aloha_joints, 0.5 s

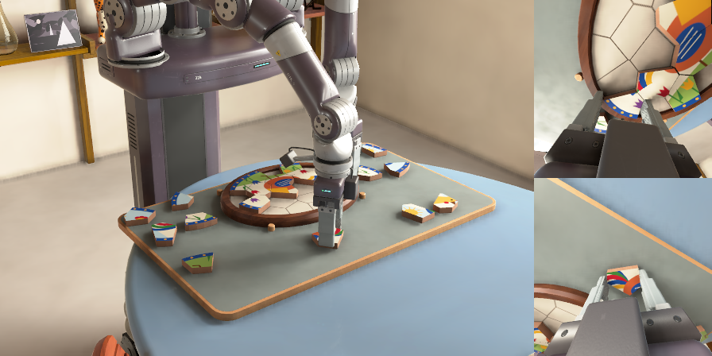R joints -14 60 27 50 1 42 -23, 552 -61 36, 0 1 -100, 60 -80 -1, 56. L joints -14 45 16 115 1 3 -58, 373 108 49, 0 0 -100, -95 -32 0, 70. Torso joints 682. Base. Camera 1406 -833 688, -73 53 -43, 59 81 0
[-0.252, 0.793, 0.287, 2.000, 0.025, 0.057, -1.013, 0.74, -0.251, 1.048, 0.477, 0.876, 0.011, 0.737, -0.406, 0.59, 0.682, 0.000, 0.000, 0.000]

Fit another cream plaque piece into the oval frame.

[-0.250, 0.778, 0.286, 2.010, 0.026, 0.063, -1.016, 0.74, -0.252, 1.022, 0.481, 0.894, 0.011, 0.742, -0.406, 0.49, 0.682, 0.000, 0.000, 0.000]
